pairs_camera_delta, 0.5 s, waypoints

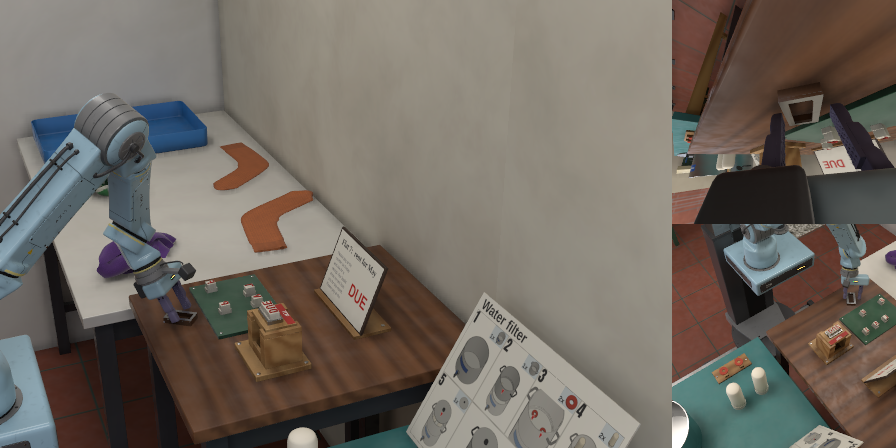R -325 183 1910, 41 87 27, 27 -40 88, 46. Base. Camera 991, -1 -91 -42

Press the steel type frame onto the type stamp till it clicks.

position x=+1 y=+5 z=+3 rotation rx=+0.1 ry=+0.0 rz=+0.0 | base forward=+0 left=+0 turn_left=+0.0
